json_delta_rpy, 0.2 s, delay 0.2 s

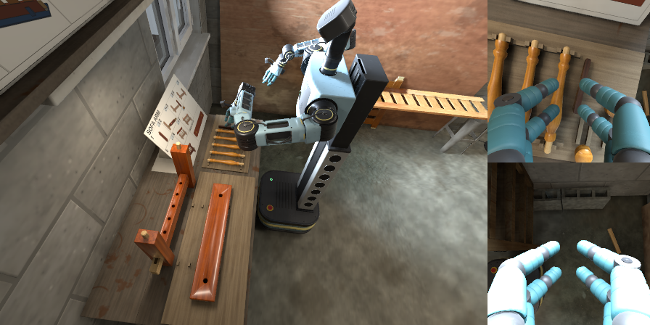R 270 -440 881, 45 0 -90, 0 -100 0, 19, tips 18 -18 131, 19 18 131, -19 17 131, -19 -17 131. L 449 -27 876, 35 3 -93, 17 -98 4, 23, tips 19 20 131, 19 -19 131, -19 -19 131, -19 19 131. Base. Camera 319 881 1742, 2 -60 -80, -99 -11 5

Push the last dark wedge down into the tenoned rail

{"left": {"position": {"x": -1.5, "y": -5.0, "z": -3.4}, "rotation": {"roll": 5.3, "pitch": 0.6, "yaw": -3.5}}}
